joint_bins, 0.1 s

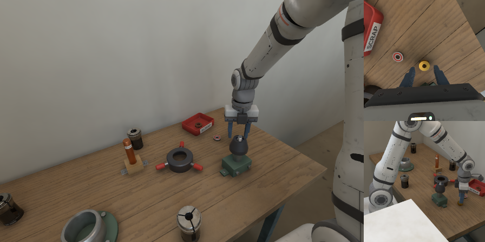R joints 14 18 119 0 44 -163, 484 -104 52, -1 0 -100, -51 -86 0, 49. Torso joints 378. Base. Camera 67 271 468, 79 -28 -54, -38 -92 -7

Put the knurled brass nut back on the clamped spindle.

128 128 128 128 128 128 113 128 128 128 128
